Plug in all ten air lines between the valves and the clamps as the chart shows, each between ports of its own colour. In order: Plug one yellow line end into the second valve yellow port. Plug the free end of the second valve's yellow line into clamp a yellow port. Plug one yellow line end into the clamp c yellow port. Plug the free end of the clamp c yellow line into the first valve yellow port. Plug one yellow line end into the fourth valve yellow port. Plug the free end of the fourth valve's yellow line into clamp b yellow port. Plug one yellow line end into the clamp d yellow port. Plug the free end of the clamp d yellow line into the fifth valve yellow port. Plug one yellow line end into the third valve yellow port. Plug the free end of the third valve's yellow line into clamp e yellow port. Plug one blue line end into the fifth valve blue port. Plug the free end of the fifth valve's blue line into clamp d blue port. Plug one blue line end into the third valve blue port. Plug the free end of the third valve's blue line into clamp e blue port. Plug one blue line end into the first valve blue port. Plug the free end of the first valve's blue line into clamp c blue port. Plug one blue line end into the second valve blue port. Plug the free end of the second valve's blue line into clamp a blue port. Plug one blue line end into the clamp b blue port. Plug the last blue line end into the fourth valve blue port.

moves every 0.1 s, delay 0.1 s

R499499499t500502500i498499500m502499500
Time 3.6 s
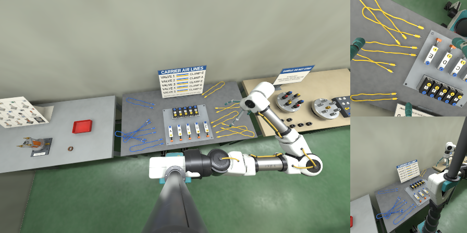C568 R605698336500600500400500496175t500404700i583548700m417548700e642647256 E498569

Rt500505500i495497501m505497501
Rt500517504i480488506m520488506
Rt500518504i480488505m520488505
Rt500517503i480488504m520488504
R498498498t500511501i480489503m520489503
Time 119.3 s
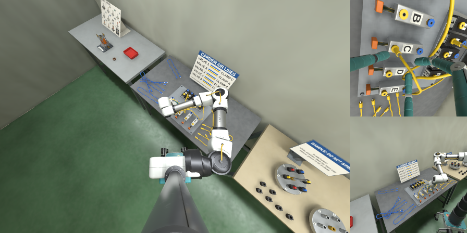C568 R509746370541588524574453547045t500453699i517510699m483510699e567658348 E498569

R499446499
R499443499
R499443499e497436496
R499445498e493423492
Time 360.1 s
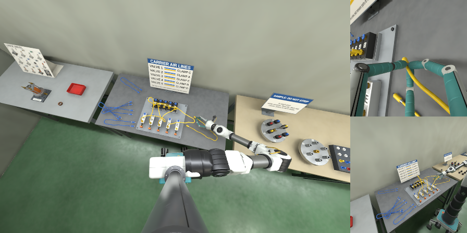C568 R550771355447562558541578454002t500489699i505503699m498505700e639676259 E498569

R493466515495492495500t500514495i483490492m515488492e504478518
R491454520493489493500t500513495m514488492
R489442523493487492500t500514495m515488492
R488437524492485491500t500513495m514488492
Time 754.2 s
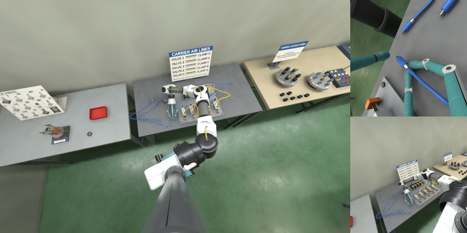C568 R492780358505562421495579561028t500453699i506504699m494503700e544680365 E472569

Rt500505502
Rt500505502
Rt500507501
Rt500509500
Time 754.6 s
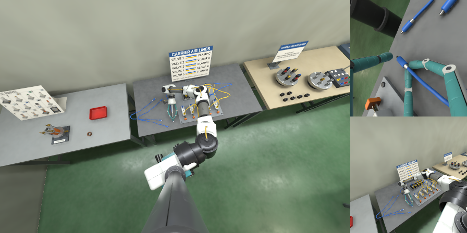C568 R492780358505562421495579562022t500461701i506504699m494503700e544680365 E472569

Rt500509500
Rt500508500
Rt500508500
Rt500508500
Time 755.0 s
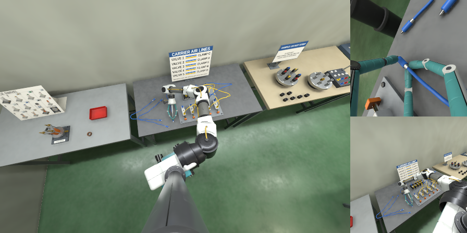C568 R492780358505562421495579562014t500473701i506504699m494503700e544680365 E472569

Rt500509499
Rt500509499
Rt500509499
Rt500508499i499499500m501499499
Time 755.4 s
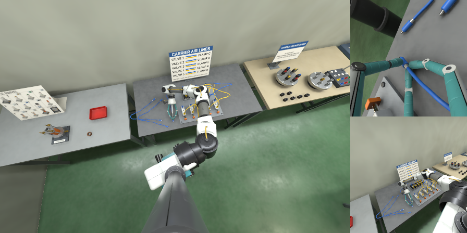C568 R492780358505562421495579562009t500482701i506504699m494504700e544680365 E472569

Rt500509499m502497499
R500497499t500510498i498497500m503495498
R500495499t500511497i497496499m505493497
R500493499t500513496i496495499m506490497
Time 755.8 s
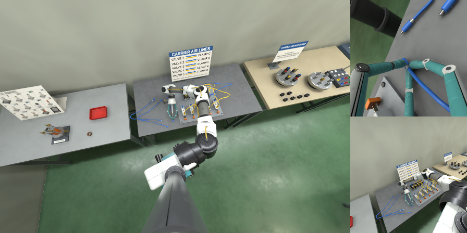C568 R492780358505562421496579562007t500488701i507504700m493506700e544680365 E472569

R500493498i495494497m507488496
R499494498
hold
hold
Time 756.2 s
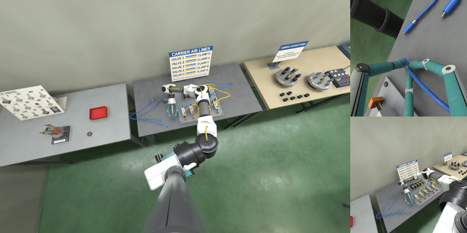C568 R492778358505562422496579562006t500488701i506504700m493505700e545679365 E472569

hold
Rt500506498i496497498m504496498
R500497498t500510496i490494496m510493496
R500492498t500515494i484490493m516489493
R500486499t500516494i483489492m517488492
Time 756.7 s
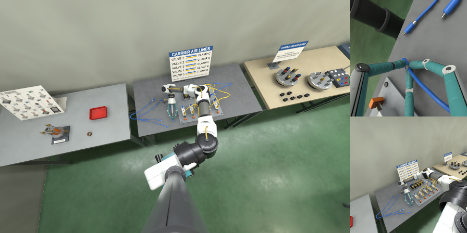C568 R492777358505562421496579562006t500489700i506505700m494506700e545679365 E472569

R500481499500501500500
R500481499
R500485498
R499492498499500500500
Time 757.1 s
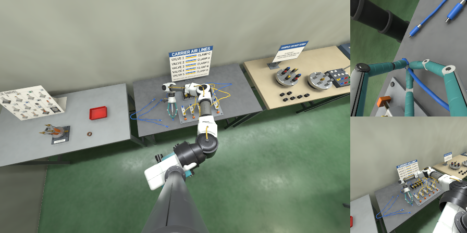C568 R492772358505562422496579562005t500489700i505505700m494506700e548676366 E472569

hold
hold
hold
hold
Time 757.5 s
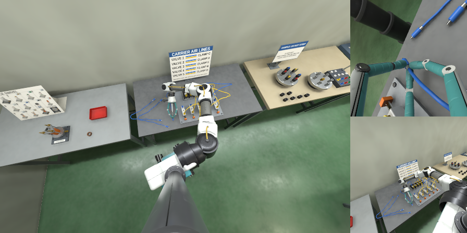C568 R492771358505561421496579561005t500489700i505505700m494506700e548676366 E472569

hold
R499489500502499500500e503490501
R499478501505499501500e510482503
R498462503508499501500e520470503
R497451503510499501500e525466502
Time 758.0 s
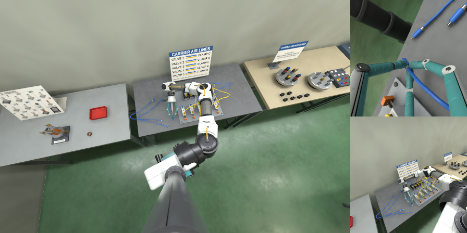C568 R492767359505563423495577563005t500489700i505505700m494506700e552670366 E472569

R496441505512498501500e525461501
R495435505513498501500e525459499
R495432506513497501500e524460497
R496431506513497502500e521461496
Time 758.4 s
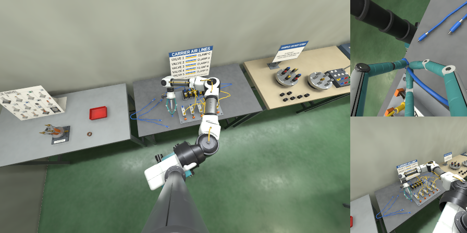C568 R491751361505573432493569572005t500489700i505505700m494506700e558660367 E472569

R497433510514497502500e518464495
R499436517514498502500e514466495
R502444528514498502500
R505452540513498502500
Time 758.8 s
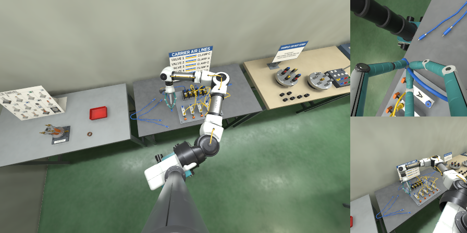C568 R490727367505584447489553584005t500489700i505505700m494506700e566644365 E472569

R508464549512498502500
R511473555511498501500
R513479558511498501500
R516481558511497502500e494492501
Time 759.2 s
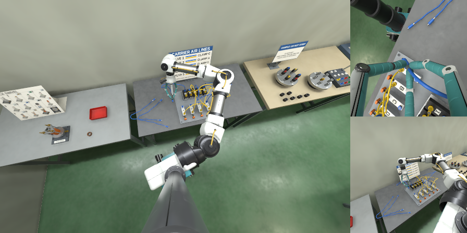C568 R493715386504591459486541590005t500489700i505505700m494506700e566640364 E472569

R522481555511497502500t500516494i483488491m518487491
R529480552512498502500t500515494i484489492m517488492
R537479547512498502500
R543478543512498502500
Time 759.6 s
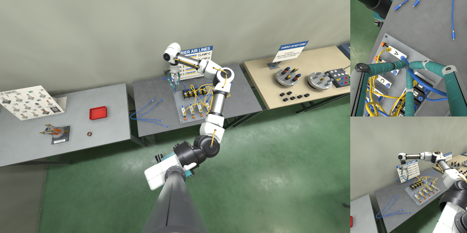C568 R499710404503595469482531594005t500489700i505505700m494507700e566637364 E472569

R547478539511498502500e522494490
R549479536511498502500
R552481532511498502500
R555482527512498502500
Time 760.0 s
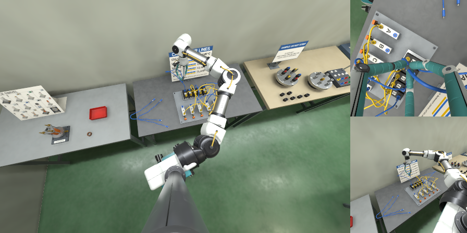C568 R517702421500599484479516596005t500489699i505505700m494507700e575635360 E472569

R559485519512498502500
R562488511512498502500
R564492501511498503500
R565496495511498503500e551512465
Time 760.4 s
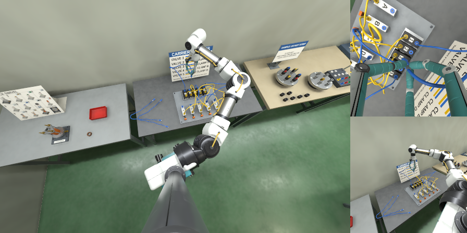C568 R537698429497600497476502597005t500489699i505505700m494507700e590638352 E472569

R563497491510498502500
R558498489509498502500
R548499490508499502500
R537499492506499501500
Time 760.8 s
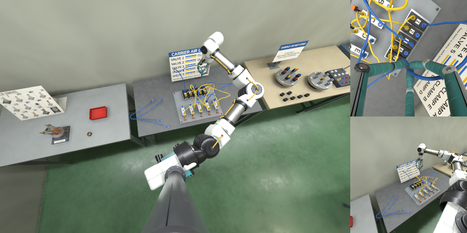C568 R558697428494599509474490596005t500489699i506505700m494507700e605643339 E472569

R522499495
hold
R500498498500500500500
hold
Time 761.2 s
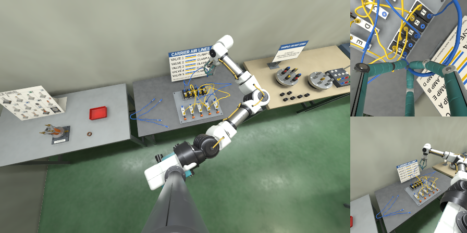C568 R565697427493599513473486595005t500489699i506504700m495507700e608645336 E472569

hold
hold
hold
R499508496501499501500
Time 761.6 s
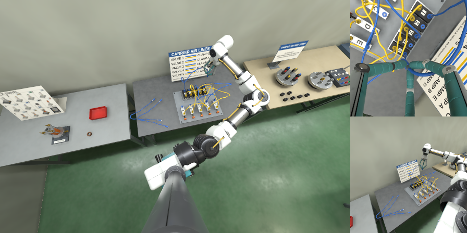C568 R565697427493599513474486595005t500489699i506504700m495507700e609645336 E472569

R498520493502497501500
R498534489504495501500
R497542484505493502500
R496540474507490503500
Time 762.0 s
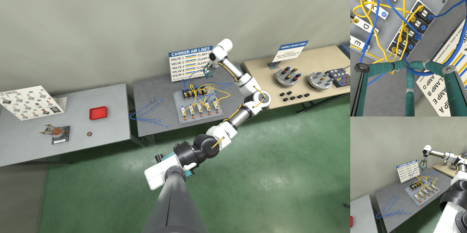C568 R565705425492598515470483594005t500489699i506504700m495507700e612648331 E472569

R493532463509487504500
R491520453511485506500t500516494i482489491m517486491
R489514450511484506500t500518494i480487490m519485490e527519446
R490520460508487505500t500520493i478486489m521484489e520517456
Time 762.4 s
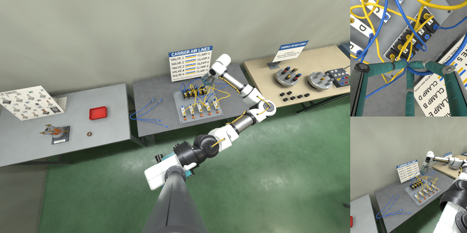C568 R563716416486596523459473587005t500489699i506504700m495507700e620653320 E472569

R491530474505491504500t500521492i477485488m522483488
R494537488t500515495i484489492m515487492
R497538495
R499536497
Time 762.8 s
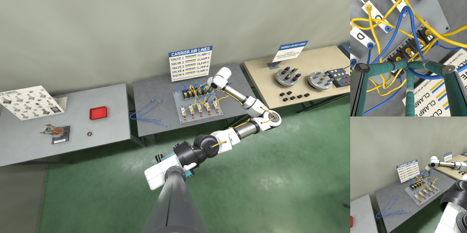C568 R559725406478594528450465579005t500489700i505504700m495507700e625657309 E472569

R500535498
R500535498
R499534498
R498531494
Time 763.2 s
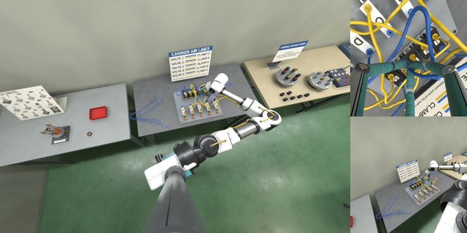C568 R559739406477593527450465579005t500489700i506504700m495507700e625656310 E472569

R496526489e501502497
R495518484e502504494
R495513481
R494508480
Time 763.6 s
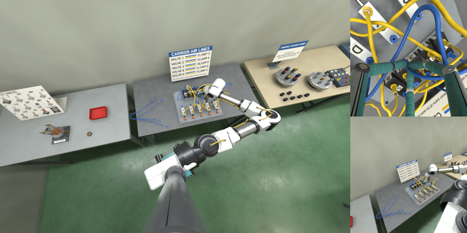C568 R558748403477593527450465579005t500489700i506504700m495507700e625657309 E472569

R494507481
R495504486
hold
hold
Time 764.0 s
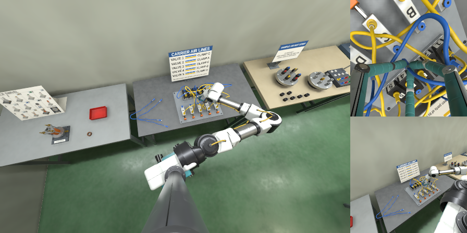C568 R557751398477593528450465579005t500489700i506504700m495507700e626658306 E472569

hold
hold
hold
hold
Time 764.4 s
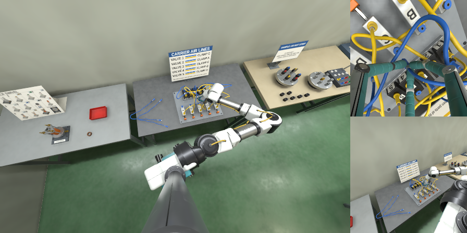C568 R556751397477593527450465579005t500489700i506504700m495507700e626658306 E472569

R500505497500499501500
R501511495500499502500
R502516493499498503500
R502517494499499503500
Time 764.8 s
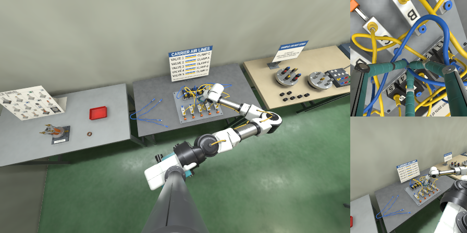C568 R557753396476593527450464579005t500489700i506504700m495507700e626657306 E472569

R501514496
R500511497
R499509497t500517494i481488491m517486491
R499508497t500519493i479487490m520485490
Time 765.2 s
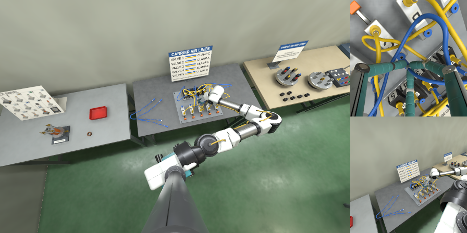C568 R557758396473593526450464579005t500489700i506504700m495507700e626657307 E472569

R499507498t500521492i477486488m522483488
R500507499
R500506499
hold
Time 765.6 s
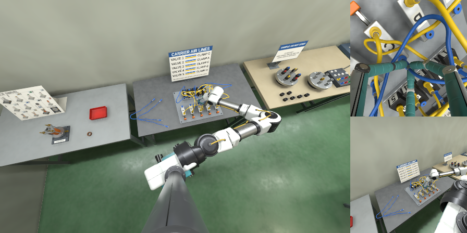C568 R557760396473593526450464579005t500490699i505505700m496508700e625657308 E472569

hold
R500504498500500500500
hold
hold
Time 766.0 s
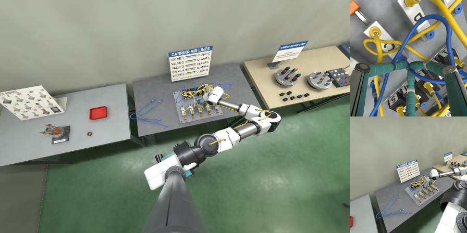C568 R557760396473593526450464578005t500491699i506506700m496508700e626657308 E472569

R501505499
R501506499
R502507499
R502508498
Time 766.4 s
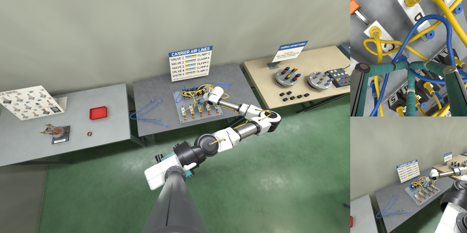C568 R557761396473593526450464578005t500491699i506506700m496509700e626657309 E472569

hold
hold
hold
R501508498
R502510498
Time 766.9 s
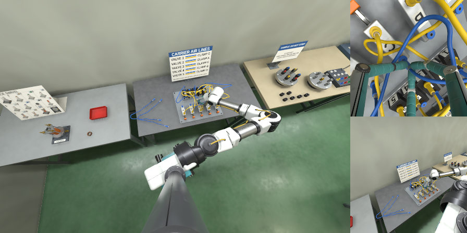C568 R558761397473593526450463578005t500492698i506507700m496509700e626657309 E472569

R502511498
R502511498
hold
hold
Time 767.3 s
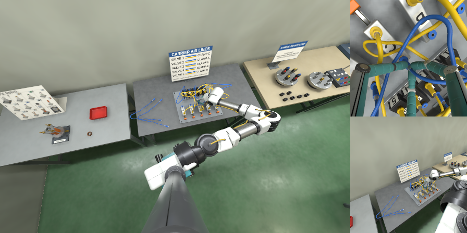C568 R558762397473593526450463578005t500492698i506507699m496510700e626657309 E472569

hold
hold
R501504498
R500501498
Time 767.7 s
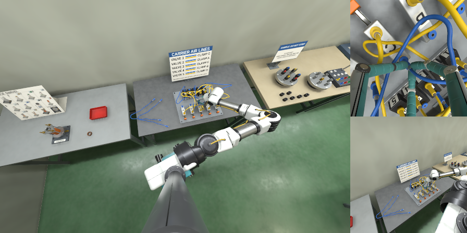C568 R558762397473593526450463578005t500492698i506507699m496510700e626657309 E472569

R499498499
R499496499
hold
hold
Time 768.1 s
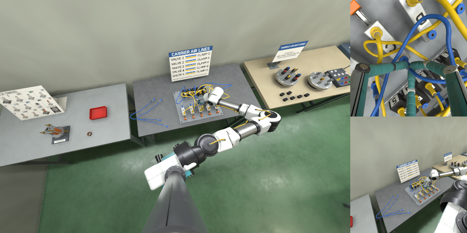C568 R557762396473593525450464579005t500491699i506506700m496509700e626657308 E472569

Rt500513495i483488492m514485492
hold
R499497498t500515495i481487491m516484491
R499497498t500495499i505503499m495503499
Rt500494500i504503499m496503499
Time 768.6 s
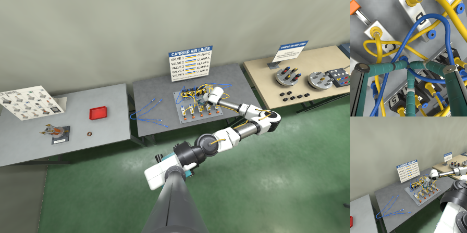C568 R557761395473593525450464579005t500490699i506505700m496508700e625657308 E472569

Rt500496499
Rt500493500i506504500m494504500
Rt500491501i508504501m492502501
Rt500489502i506502501m493500501
